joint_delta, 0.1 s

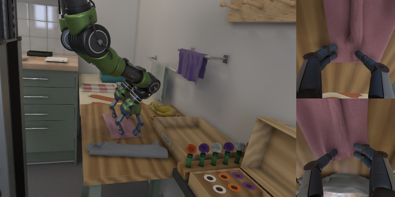R joints -33 16 51 20 -102 29, 381 21 17, 0 0 -100, 100 4 0, 39, tips 0 -29 145, 12 27 146, -12 27 147. L joints 0 1 71 1 -112 2, 373 218 18, 0 0 -100, -100 -4 0, 44, tips 0 33 146, 12 -28 147, -12 -28 147. Torso joints 794. Camera 199 -919 455, 25 93 -28, 97 -23 10

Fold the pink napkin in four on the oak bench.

R502503496499502498507t500497500i500503500m500504500 L500503494500505500506t500503500i500497500m500497500
